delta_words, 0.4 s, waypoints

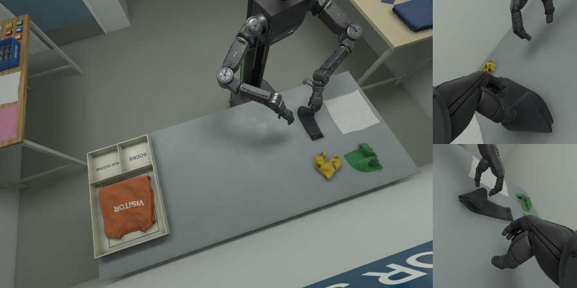R 342 1086 563, 0 100 0, 95 0 -30, 46, tips 13 11 104, 18 69 106, 3 68 105, -10 69 102, -23 71 92. L 514 1108 645, 0 100 -8, 8 8 99, 36, tips 12 -15 105, 18 -64 106, 3 -63 105, -10 -64 102, -24 -66 92. Base. Camera 1187, -6 93 35, 100 7 0

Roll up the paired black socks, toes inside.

R right 0 tipaway 0 open 1t500500500m500500500r500500500l500500501 L right 7 up 1 away 21 tipnear 9 cw 2 tipleft 1 open 1t500500500i500500500m500500500r500500500l500500500 B500500500
